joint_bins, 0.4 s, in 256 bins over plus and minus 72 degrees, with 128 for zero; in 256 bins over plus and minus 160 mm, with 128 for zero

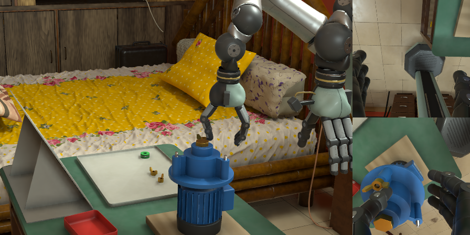R joints 129 26 -119 108 -69 29 17, 503 -129 264, 1 -1 -100, -88 47 -1, 54, tips 0 -39 146, 23 33 147, 0 33 147, -23 33 147. L joints 147 38 -125 118 -74 39 -108, 449 214 338, 0 0 -100, 0 -100 0, 126, tips 0 76 145, 23 -74 147, 0 -74 147, -23 -74 147. Torso joints 688. Base. Camera 1162 1164 781, -36 -88 -31, -93 37 2

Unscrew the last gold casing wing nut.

128 133 124 125 126 128 119 99 128 129 127 128 128 128 128 128 128 128 128 128 128 128 128 127 128 128 127 255 128 128 128 128 128 128 128 128 128 128 128 128 128 128 128 128
